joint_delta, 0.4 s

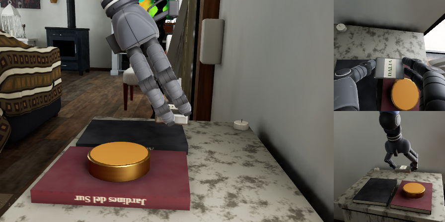R joints 1 130 -43 129 -30 -20 -109, 459 -775 116, 32 -40 -86, -71 -70 6, 71, tips 0 -47 177, 15 42 178, -15 50 178. Torso joints 444. Camera 99 -1130 238, 67 69 -26, 72 -69 4

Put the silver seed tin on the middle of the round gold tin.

R564526379555561470449486t500510499i500496500m500488499
